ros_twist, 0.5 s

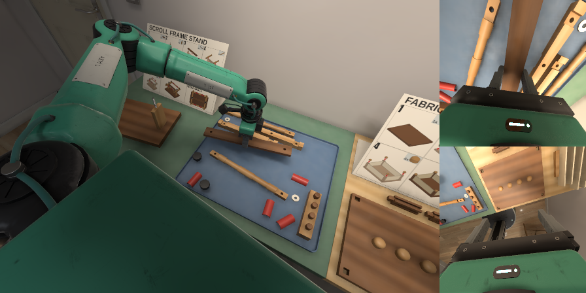R 462 -320 387, 0 0 -100, 0 -100 0, 110. L 548 243 72, 0 0 -100, 95 32 0, 39. Base. Head 37 53. Camera 115 44 651, 48 36 -80, 60 -80 0

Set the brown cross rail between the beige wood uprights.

right_twist: {linear: {x: 0.000, y: 0.001, z: 0.000}, angular: {x: 0.00, y: 0.00, z: 0.00}}
right_gripper: {position: 0.110}
left_twist: {linear: {x: -0.062, y: 0.161, z: 0.151}, angular: {x: 0.00, y: 0.01, z: -0.02}}
left_gripper: {position: 0.030}
cmd_vel: {linear: {x: 0.000, y: 0.000}, angular: {z: 0.000}}
head: {pan: 0.00, tilt: 0.00}
